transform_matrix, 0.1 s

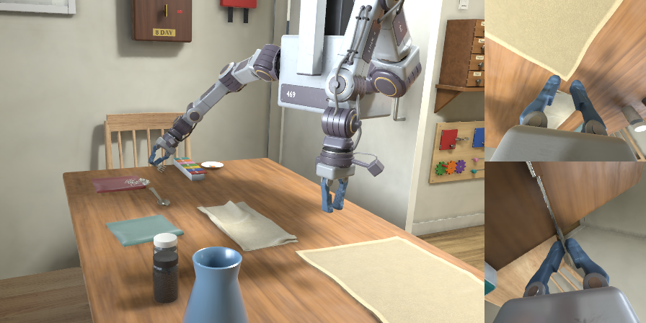R 217 -666 9, 62 -17 -76, 74 -20 64, 1. L 298 275 135, 0 0 -100, 100 0 0, 16. Base. Camera 1043 880 463, -61 -75 -25, -78 63 3
right matrix: 0.266 0.737 0.621 0.217 0.964 -0.202 -0.173 -0.666 -0.002 0.645 -0.764 0.009; gripper: 0.001
left matrix: -0.003 1.000 0.003 0.298 1.000 0.003 0.000 0.275 0.000 0.003 -1.000 0.135; gripper: 0.016
base: 0.000 0.000 0.000

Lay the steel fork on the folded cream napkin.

right matrix: 0.266 0.738 0.620 0.216 0.964 -0.202 -0.173 -0.666 -0.002 0.644 -0.765 0.014; gripper: 0.000
